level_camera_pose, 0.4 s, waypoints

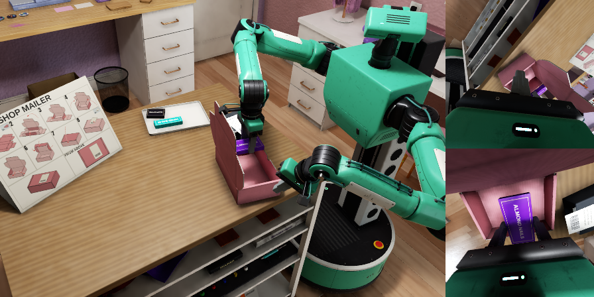R 113 864 1062, 0 100 1, -32 -1 95, 57. L 191 849 836, -44 83 36, -80 -54 26, 0. Base. Camera 1864, 2 64 77, 100 -3 0
R528716515500600501468499595057 L548712459456583536420446526000 B500500500

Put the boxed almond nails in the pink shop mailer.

R532725501499600500468500595055 L548712459456583536420446526002
